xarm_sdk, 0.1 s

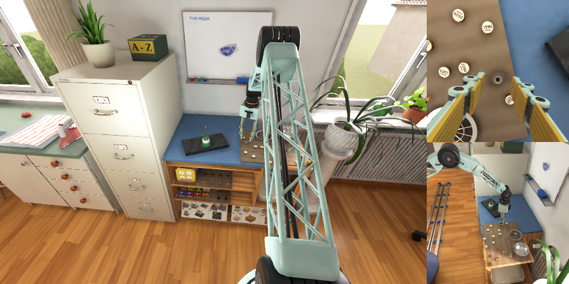R 787 -578 72, 0 2 -100, 87 50 1, 51. Base. Camera 53 163 816, 66 -42 -62, -54 -84 0
arm.set_servo_cartesian([786.6, -577.9, 71.7, 179.6, -0.9, 120.1])
arm.set_gripper_position(248)
base.move(0.0, 0.0, 0.0)

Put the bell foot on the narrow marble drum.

arm.set_servo_cartesian([786.4, -576.8, 63.3, 180.0, 0.1, 120.1])
base.move(-0.1, 0.0, 0.0)
